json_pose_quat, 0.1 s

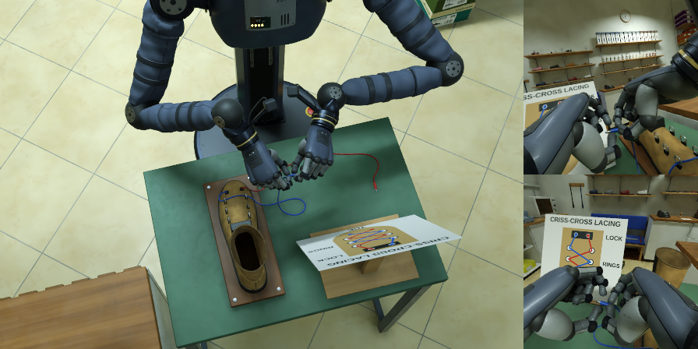R 486 -7 165, 12 60 -79, 99 -1 14, 0, tips 17 37 106, 19 53 108, 6 44 66, -10 41 60, -22 41 54. L 489 3 169, 51 -57 -64, -79 -3 -61, 5, tips 17 -32 106, 18 -62 108, 7 -42 70, -10 -41 61, -22 -40 56. Base. Camera 1085 -153 1589, -40 5 -92, 14 99 -1
{"right": {"position": [0.486, -0.007, 0.165], "rotation": [0.173, -0.656, -0.683, -0.270], "gripper": 0.000, "thumb": [0.017, 0.037, 0.106], "index": [0.019, 0.053, 0.108], "middle": [0.006, 0.044, 0.066], "ring": [-0.010, 0.041, 0.060], "little": [-0.022, 0.041, 0.054]}, "left": {"position": [0.489, 0.003, 0.169], "rotation": [0.018, -0.577, 0.698, -0.424], "gripper": 0.005, "thumb": [0.017, -0.032, 0.106], "index": [0.018, -0.062, 0.108], "middle": [0.007, -0.042, 0.070], "ring": [-0.010, -0.041, 0.061], "little": [-0.022, -0.040, 0.056]}, "base": [0.000, 0.000, 0.000]}

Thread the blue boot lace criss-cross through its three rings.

{"right": {"position": [0.486, -0.013, 0.164], "rotation": [0.173, -0.654, -0.685, -0.272], "thumb": [0.018, 0.039, 0.105], "index": [0.020, 0.050, 0.106], "ring": [-0.010, 0.042, 0.059], "little": [-0.021, 0.041, 0.054]}, "left": {"position": [0.484, 0.007, 0.174], "gripper": 0.004, "thumb": [0.017, -0.033, 0.106], "middle": [0.007, -0.043, 0.073], "ring": [-0.010, -0.041, 0.062], "little": [-0.022, -0.040, 0.058]}}
